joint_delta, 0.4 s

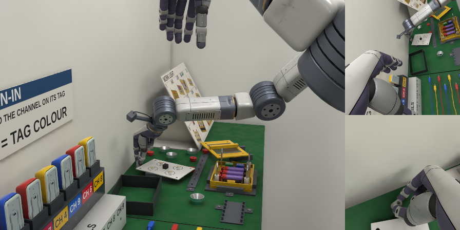R joints 39 12 -32 56 -6 -68 78, 699 -252 30, 11 9 -99, 64 -77 0, 1, tips 15 34 125, 16 58 126, 7 43 69, -10 40 61, -21 39 55. L joints 76 68 -41 111 112 -91 -17, 440 270 479, 0 0 -100, -42 91 0, 96, tips 15 12 123, 21 -106 124, 4 -106 125, -13 -107 122, -28 -104 102. Torso joints 762. Base. Camera 307 1038 538, 20 -95 -25, -98 -22 2

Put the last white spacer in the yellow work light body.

R495529490575530452483499t501508498i501492498m500501497r500501498l500501498 L501500500501500500501500 B500500500
